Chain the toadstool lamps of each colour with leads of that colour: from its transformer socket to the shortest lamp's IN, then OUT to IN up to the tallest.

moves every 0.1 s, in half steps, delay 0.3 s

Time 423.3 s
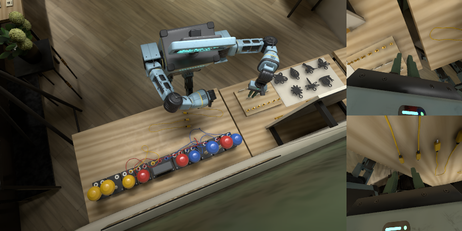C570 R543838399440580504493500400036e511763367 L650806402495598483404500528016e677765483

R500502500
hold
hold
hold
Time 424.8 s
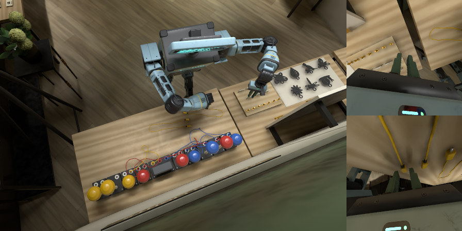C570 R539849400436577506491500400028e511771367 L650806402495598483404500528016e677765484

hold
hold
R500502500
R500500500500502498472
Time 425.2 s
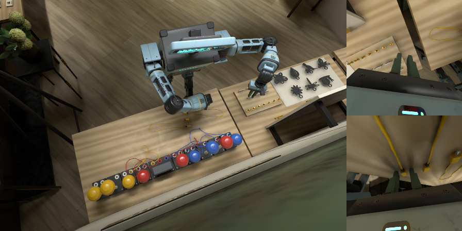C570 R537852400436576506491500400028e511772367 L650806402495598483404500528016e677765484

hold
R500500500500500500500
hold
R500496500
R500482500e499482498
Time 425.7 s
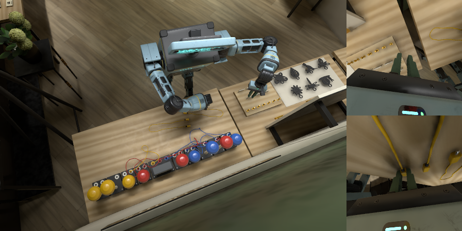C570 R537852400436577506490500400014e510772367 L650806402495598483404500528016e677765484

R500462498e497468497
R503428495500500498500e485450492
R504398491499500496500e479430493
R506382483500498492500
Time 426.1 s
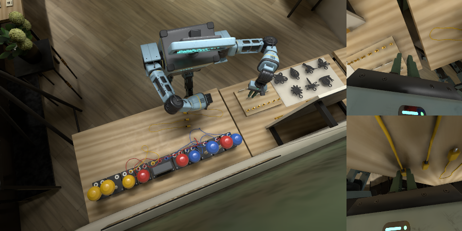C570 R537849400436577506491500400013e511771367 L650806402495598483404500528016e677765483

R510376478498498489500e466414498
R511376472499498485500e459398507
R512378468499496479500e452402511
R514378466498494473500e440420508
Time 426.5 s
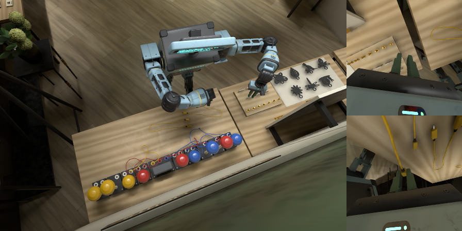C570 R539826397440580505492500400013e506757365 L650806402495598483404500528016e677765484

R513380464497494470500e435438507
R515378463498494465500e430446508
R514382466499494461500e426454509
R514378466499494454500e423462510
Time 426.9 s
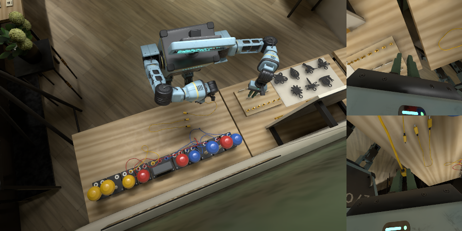C570 R542799390455589502495500400013e495737367 L650806402495598483404500528016e677765483

R513380470499492452500e425472511
R510380474500492451500e428482509
R510382478500492449500e432490508
R508386483502492449500e441502504
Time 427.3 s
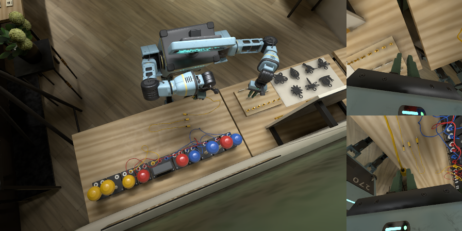C570 R545772382486599500500500400013e478726369 L650806402495598483404500528016e677765484

R507386487502492449500e452508501
R507382489502492447500e458506502
R504376493504490448500e464502506
R503376497505492454500e478496507
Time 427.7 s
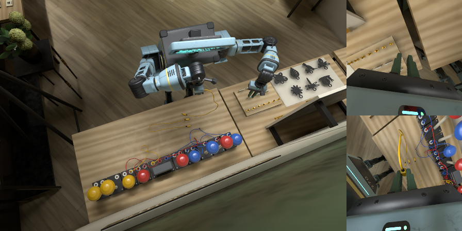C570 R547746378525597502506500400013e464723371 L650806402495598483404500528016e677765483

R503376497504494460500e491488510
R502394499503494470500e503480513
R502416500502496482500
R501442502502498490500
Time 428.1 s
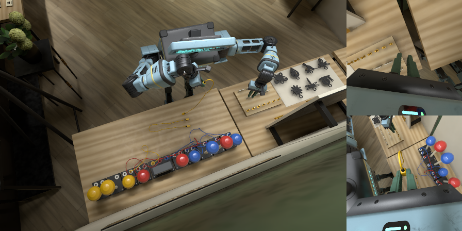C570 R548718376558581507512500401013e456724372 L650805402495598483404500528016e677765484

R502468500
R500486498
hold
hold
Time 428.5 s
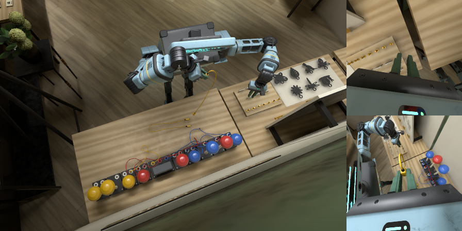C570 R548702376567573511515500401013e459719374 L650806402495598483404500528016e677765483

hold
hold
R500500500
hold
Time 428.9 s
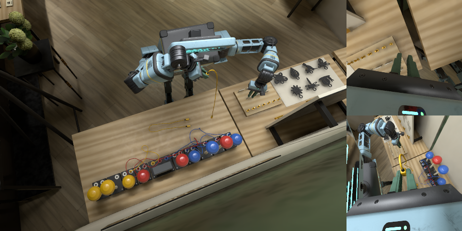C570 R548700376568573510515500401013e460718375 L650806402495598483404500528016e677765483

hold
hold
hold
hold
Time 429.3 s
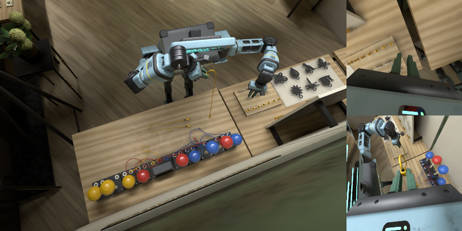C570 R548701376567573510515500401013e460718375 L650806402495598483404500528016e677765483

hold
hold
hold
hold
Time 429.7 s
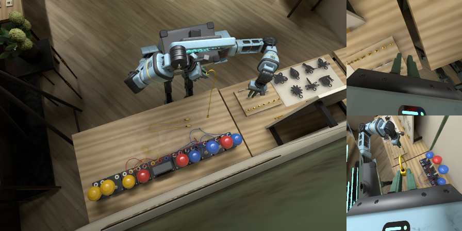C570 R548700376567573510515500401013e460718375 L650806402495598483404500528016e677765483

hold
hold
hold
hold
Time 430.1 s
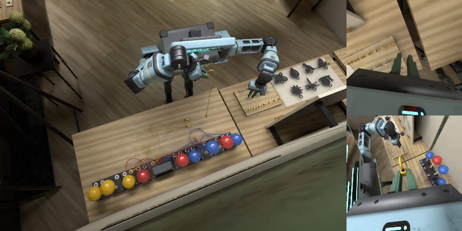C570 R548701376567573510515500401013e460718375 L650806402495598483404500528016e677765483

hold
hold
hold
hold
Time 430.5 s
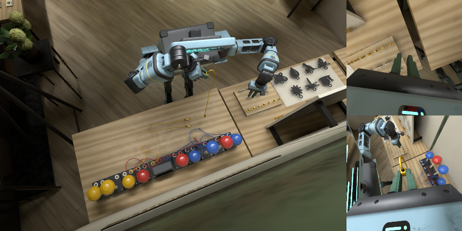C570 R548701376567573510515500401013e460718375 L650806402495598483404500528016e677765483

hold
hold
hold
hold
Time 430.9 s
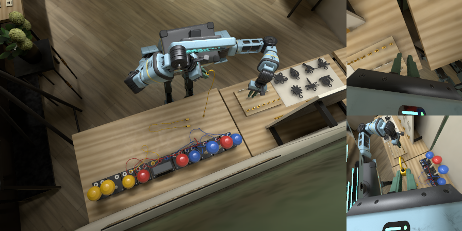C570 R548701376567573510515500401013e460718375 L650806402495598483404500528016e677765483

B500499500
B500495500
B501490500
B502484500
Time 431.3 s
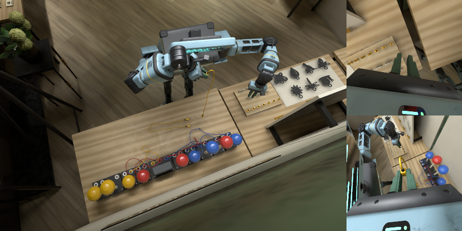C570 R548701376567573510515500401013e460718375 L650806402495598483404500528016e677765483

B502479500
B502475500
B503472500
B503469500
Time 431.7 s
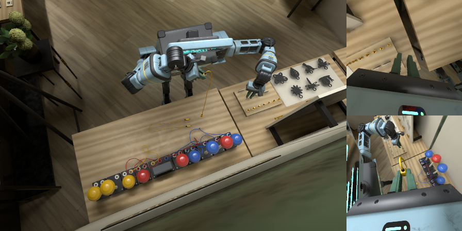C570 R544701374567573510515500401013e456718373 L645806400495598483404500528016e673765482

B503466500
B504465500
B504464500
B503464500
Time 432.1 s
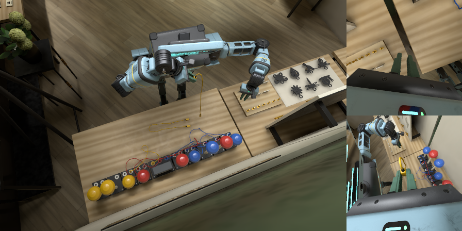C570 R531701369567573510515500401013e444718369 L633806395495598483404500528016e661765478

B503466500
B503468500
B503471500
B503474500
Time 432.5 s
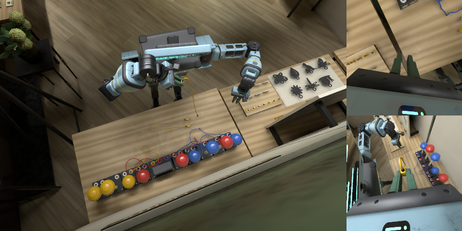C570 R516701364567573510515500401013e429718363 L618806389495598483404500528016e647765472

B503477500
B502482500
B501487500
B500493500
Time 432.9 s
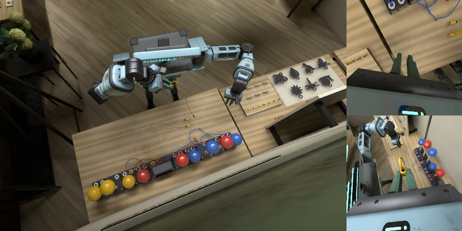C570 R504701359568573510515500401013e417718359 L606806385495598483404500528016e634765467

hold
hold
hold
hold
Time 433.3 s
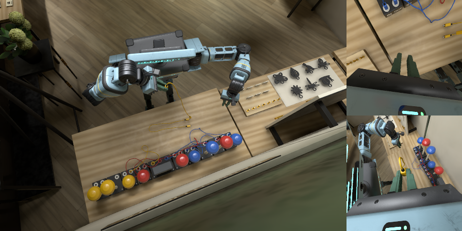C570 R499701357568573510515500401013e411718356 L601806383495598483404500528016e628765465

hold
hold
hold
hold
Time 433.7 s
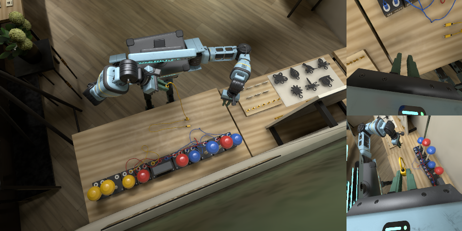C570 R500701357567573510515500401013e411718357 L602806383495598483404500528016e628765465

hold
hold
hold
hold
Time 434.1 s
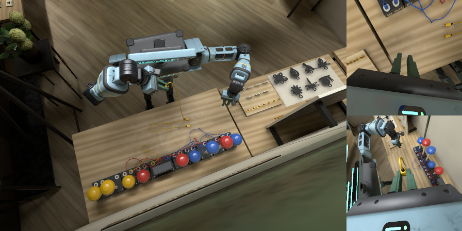C570 R500701358567573510515500401013e411718356 L602806383495598483404500528016e628765465

hold
hold
hold
hold
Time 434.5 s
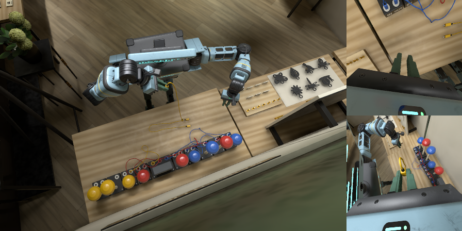C570 R500701358567573510515500401013e411718356 L602806383495598483404500528016e628765465

hold
hold
hold
hold
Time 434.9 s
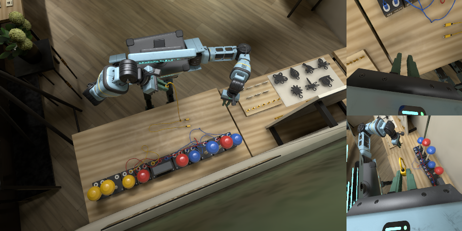C570 R500701358567573510515500401013e411718356 L602806383495598483404500528016e628765465

hold
hold
hold
hold
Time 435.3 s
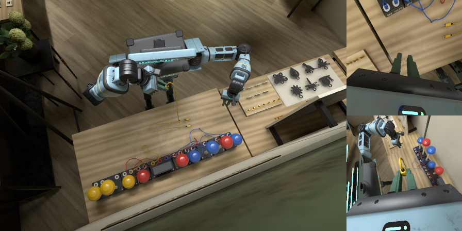C570 R500701358567573510515500401013e411718356 L602806383495598483404500528016e628765465

hold
hold
hold
hold
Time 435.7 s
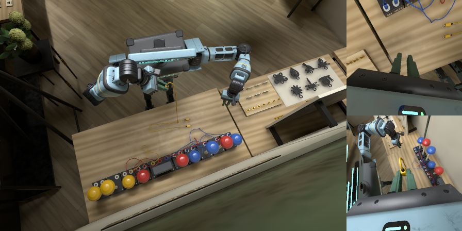C570 R500701358567573510515500401013e411718356 L602806383495598483404500528016e628765465

hold
hold
hold
hold
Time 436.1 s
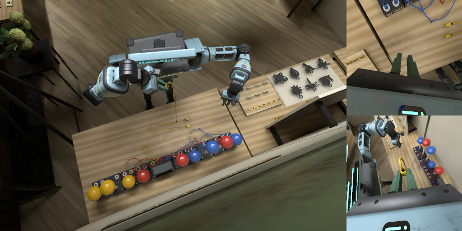C570 R500701358567573510515500401013e411718356 L602806383495598483404500528016e628765465

hold
hold
hold
hold
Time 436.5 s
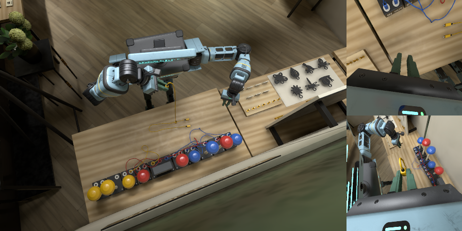C570 R500701358567573510515500401013e411718356 L602806383495598483404500528016e628765465

hold
hold
hold
hold
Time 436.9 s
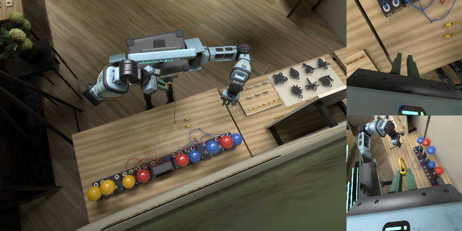C570 R500701358567573510515500401013e411718356 L602806383495598483404500528016e628765465

R483500496501506496500
R463502493500514490500
R441502488500522484500
R426502484501528480500
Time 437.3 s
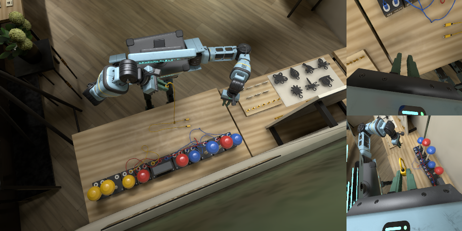C570 R500701357568573510514500401013e411718356 L602806383495598483404500528016e628765465

R420502483501530480500e400536521
R420502483499530479500
R421500485498524483500
R420502483498516489500
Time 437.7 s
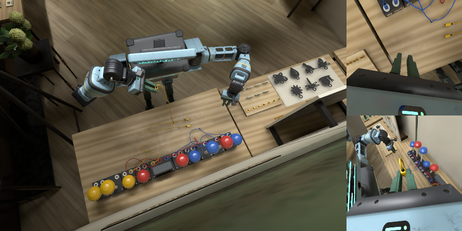C570 R486701354577563497496500400013e396724357 L601806383495598483404500528016e628765465

R422504483499508496500
R422504483e453526524
R420502483e457522527
R420504483
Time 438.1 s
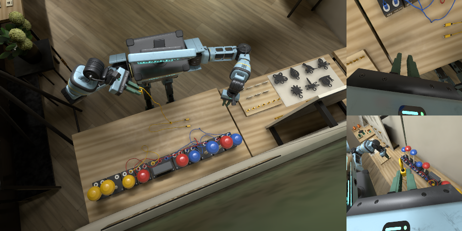C570 R468701350582554483480500402013e377733363 L601806383495598483404500528016e628765465

R420520483
R422542481500502502500
R431576477498506501500
R447606473497512503500
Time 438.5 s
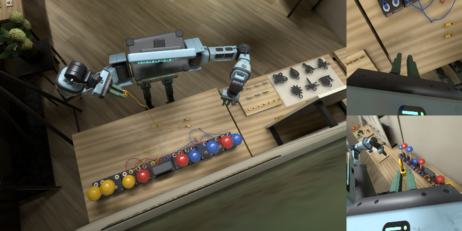C570 R450702347582554483480500402013e368738368 L601806383495598483404500528016e628765465

R459620463496518507500
R471624456494524509500
R473622450491530510500
R468620445491534512500
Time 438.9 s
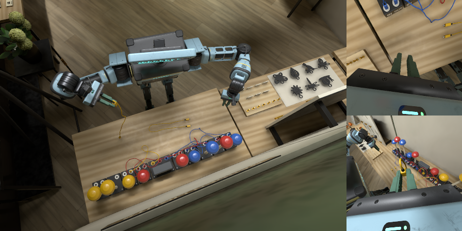C570 R436721341580555476473498404013e355752377 L601806383495598483404500528016e628765465

R465620440491536512500
R466620438491536512500
R466620438490536514500e486514540
R465618440490536514500e490512522
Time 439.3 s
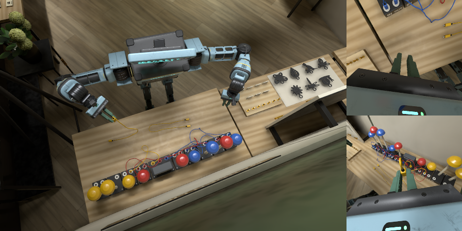C570 R430749329567559455452489413013e346762393 L602806383495598483404500528016e628765465

R465616440490536514500
R466614438490536514500
R466618438492534515500
R466616438492534515500
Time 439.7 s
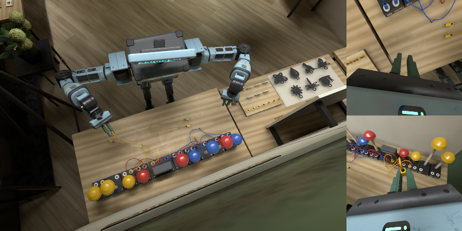C570 R422775316546561435432477430013e343765402 L602805383495598483404500528016e628765465

R466614436493532513500
R465610430493530511500
R462598417496524509500
R461584404499518504500
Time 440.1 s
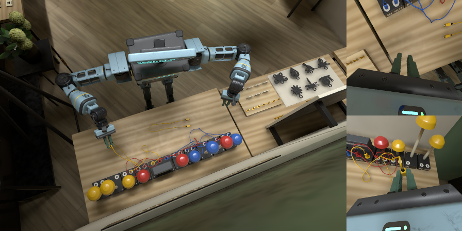C570 R414802303522560423421465450013e344767398 L602806383495598483404500528016e628765465

R461566396504512493500e531518440
R465548397509508481500e532514446
R470532411512504476500e530510452
R476528428513502472500
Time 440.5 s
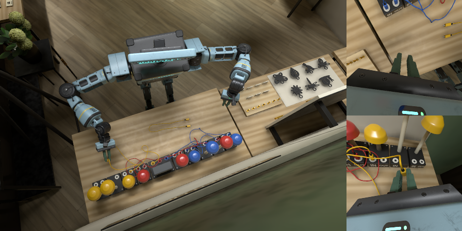C570 R406823285507560420416461463013e349772385 L602806383495598483404500528016e628765465

R481524434509500469500
R483524440509500473500
R484520449508500477500
R488518458504500483500
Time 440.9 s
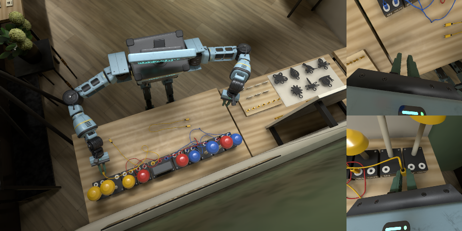C570 R400831267517565426409481463013e355775375 L602806383495598483404500528016e628765465

R491514469501502488500
R493508480502502492500
R497504489501500496500
R499502496
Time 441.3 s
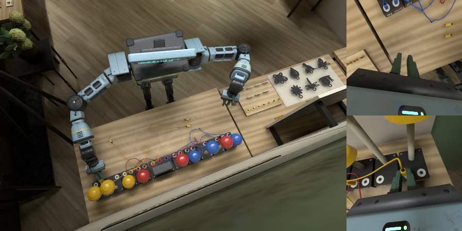C570 R397836256527565429407497462013e362777368 L602806383495598483404500528016e628765465

hold
hold
hold
hold
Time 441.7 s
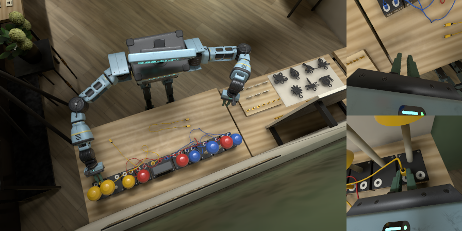C570 R396836254529564429407499462013e364779366 L602806383495598483404500528016e628765465

hold
R500506502502500499500
R499510504
R501514504
R500516502
R500516500
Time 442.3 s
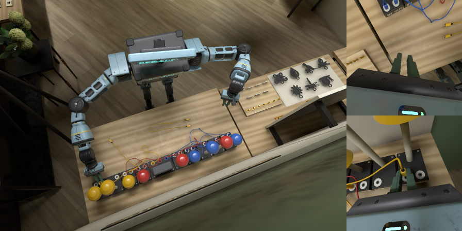C570 R396837254529565429407500463013e364779366 L602806383495598483404500528016e628765465

R500512500
R500516500
R500524502502500500500
R500520502
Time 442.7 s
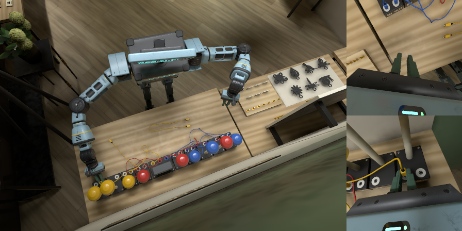C570 R396840255529564429407500463013e364781366 L602806383495598483404500528016e628765465

hold
hold
R500528502505500503500
R500540502
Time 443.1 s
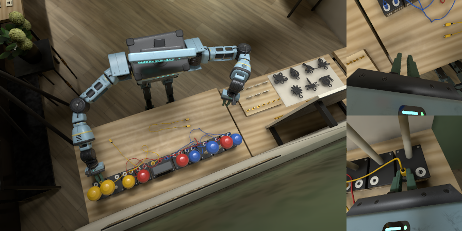C570 R396841255529564428407500463013e364782366 L602806384495598483404500528016e628765465

R499546504508500502500
R499546504
R499546504509498504500
hold
hold
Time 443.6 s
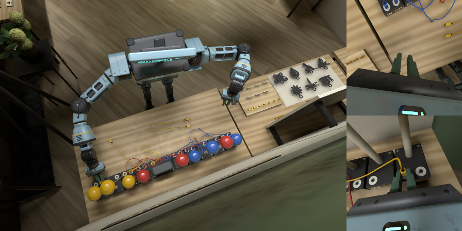C570 R396843255529563428407500463013e365783366 L602806384495598483404500528016e628765465

R499534504
R500522502508500502500
R500510500506500501500
R500500500504500501513e501488496
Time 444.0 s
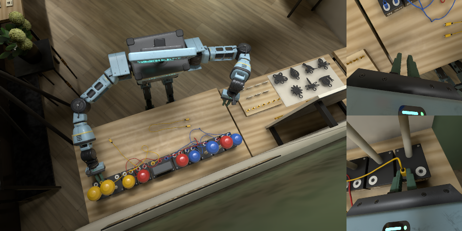C570 R396843255529563428407500463013e365783365 L602806384495598483404500528016e628765465

R500498500
hold
hold
hold
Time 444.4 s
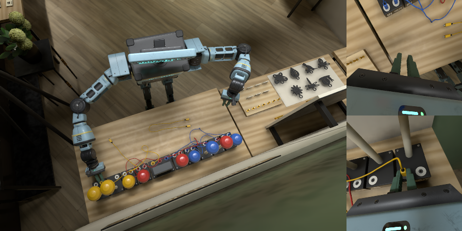C570 R396843255529564428407500463014e365782366 L602806383495598483404500528016e628765465

R499494506
R496488516
R489478528
R486468540502498500510
